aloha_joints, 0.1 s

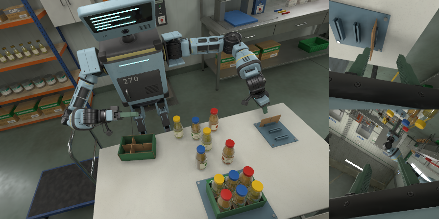R joints 50 38 -35 118 104 -47 96, 422 -37 313, 11 99 -12, -70 -1 -71, 53. L joints 110 80 -113 89 69 -79 -77, 405 642 131, 1 38 -93, -100 0 -1, 54. Torso joints 499. Base. Camera 1045 84 878, -73 2 -68, 17 97 -15
[1.925, 1.404, -1.969, 1.554, 1.205, -1.377, -1.336, 0.49, 0.880, 0.665, -0.613, 2.057, 1.818, -0.825, 1.677, 0.48, 0.499, 0.000, 0.000, 0.000]

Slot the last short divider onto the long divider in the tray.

[1.866, 1.392, -1.983, 1.473, 1.171, -1.284, -1.349, 0.49, 0.879, 0.666, -0.613, 2.058, 1.818, -0.825, 1.676, 0.48, 0.499, 0.000, 0.000, 0.000]
